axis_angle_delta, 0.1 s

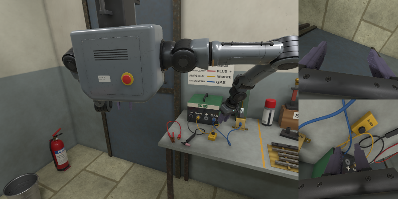R 374 -440 871, 30 27 -91, -66 75 0, 29. L 568 298 823, 0 0 -100, 0 100 0, 94. Base. Camera -659 -318 1379, 89 29 -34, 29 -96 -6

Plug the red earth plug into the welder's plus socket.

right position: -1.0 4.2 0.2; rotation: 0.02 -0.02 1.00 20.0; gripper: 3.4
left position: 0.0 0.0 0.0
base: 0.0 0.0 0.0
